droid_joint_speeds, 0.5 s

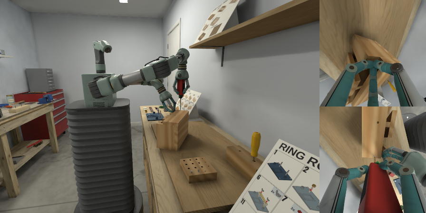R joints 107 22 -84 73 -129 135 61, 559 -132 319, 1 -1 -100, -53 85 -1, 33, tips 0 -18 144, 27 10 143, -25 12 145. L joints 92 10 -88 106 -142 90 96, 505 -107 186, 42 -32 -85, 87 43 27, 0, tips 0 9 146, 5 -3 144, -8 -3 146. Torso joints 404. Base. Camera 221 -1138 462, 18 96 -22, 98 -18 -1

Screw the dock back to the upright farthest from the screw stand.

[0.00, 0.00, 0.00, 0.00, 0.00, 0.00, 0.00, 0.87, 0.000, 0.000, 0.000, 0.000, 0.000, 0.000, 0.000, 0.000, 0.000, 0.00, 0.00, 0.00, 0.00, 0.00, 0.00, 0.00, 1.00, 0.000, 0.000, 0.000, 0.000, 0.000, 0.000, 0.000, 0.000, 0.000, 0.000, 0.000, 0.000, 0.000]
